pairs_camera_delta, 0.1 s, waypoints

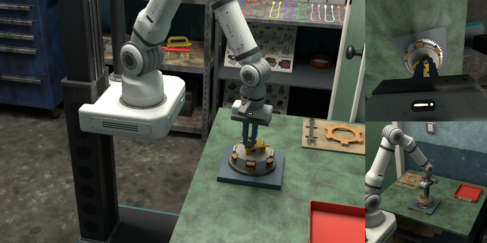R 200 59 1483, -1 87 49, -94 -18 29, 12. Base. Camera 890, 1 -87 -49

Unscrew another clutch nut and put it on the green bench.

position x=+0 y=-3 z=-2 rotation rx=+0.0 ry=-15.9 rz=-8.9 grip=-12 | base forward=-1 left=+0 turn_left=+0.0
